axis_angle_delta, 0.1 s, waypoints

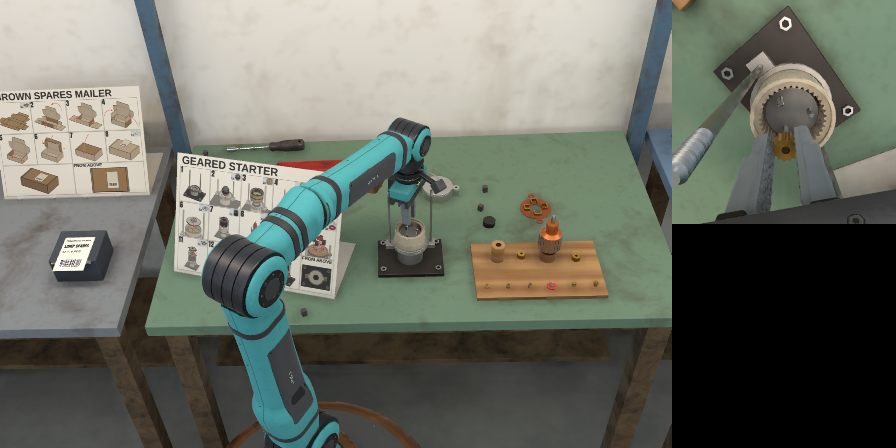R 344 -385 137, -1 0 -100, -69 72 0, 18. Base. Camera -911 141 1391, 71 -19 -68, -33 -94 -7

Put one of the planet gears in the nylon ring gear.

position: 0.0 0.0 -0.4; gripper: 0.0
base: 0.0 0.0 0.0
